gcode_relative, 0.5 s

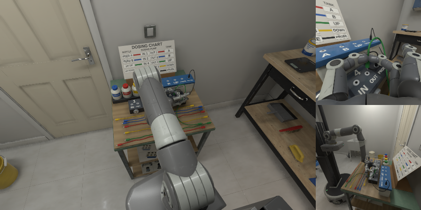R 643 -349 881, 46 -89 2, -89 -46 0, 0, tips 0 -12 158, 30 101 174, 0 9 160, -30 95 177. Base. Head -28 50. Camera 8 121 1665, 57 -30 -77, -46 -89 0

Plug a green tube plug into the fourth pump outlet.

G91 G1 X-0.8 Y0.2 Z-15.5
